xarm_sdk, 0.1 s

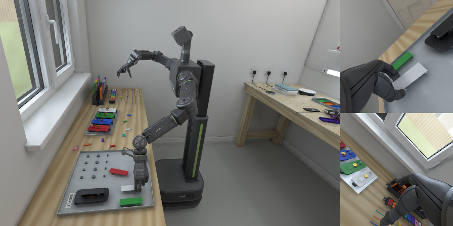R 481 -265 1083, 0 -1 -100, 100 0 0, 81, tips 13 -11 103, 20 90 104, 5 89 105, -8 34 55, -18 33 50. L 391 709 829, 0 0 -100, 2 -100 0, 27, tips 13 -19 104, 20 -58 105, 5 -59 105, -8 -33 51, -18 -33 46. Base. Camera 416 1402 1525, -18 -89 -42, -98 17 8
right.set_servo_cartesian([481.1, -265.5, 1082.5, -179.9, 0.4, 90.2])
right.set_gripper_position(850)
right.move_thumb(12.7, -10.7, 103.2)
right.move_index(20.0, 89.6, 103.9)
right.move_middle(5.1, 89.1, 105.0)
right.move_ring(-8.0, 34.2, 55.2)
right.move_little(-18.0, 32.9, 50.2)
left.set_servo_cartesian([391.0, 709.0, 829.4, 180.0, 0.1, 1.4])
left.set_gripper_position(280)
left.move_thumb(12.7, -19.3, 104.2)
left.move_index(20.0, -58.2, 105.3)
left.move_middle(5.4, -58.7, 104.8)
left.move_ring(-8.4, -33.1, 50.9)
left.move_little(-17.8, -33.3, 45.6)
base.move(0.0, 0.0, 0.0)

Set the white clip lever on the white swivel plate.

right.set_servo_cartesian([481.0, -265.7, 1082.6, -180.0, 0.4, 90.2])
right.set_gripper_position(845)
right.move_thumb(12.7, -10.8, 103.3)
right.move_middle(5.0, 89.3, 104.9)
right.move_ring(-8.0, 34.4, 54.5)
right.move_little(-17.9, 32.9, 49.6)
left.set_servo_cartesian([391.1, 709.2, 861.5, 180.0, 0.2, 1.5])
left.set_gripper_position(125)
left.move_thumb(14.2, -36.3, 99.5)
left.move_index(18.8, -48.9, 102.8)
left.move_middle(5.2, -51.4, 102.3)
left.move_ring(-8.5, -33.2, 49.8)
left.move_little(-17.8, -33.3, 43.9)
base.move(-0.1, 0.0, 0.0)
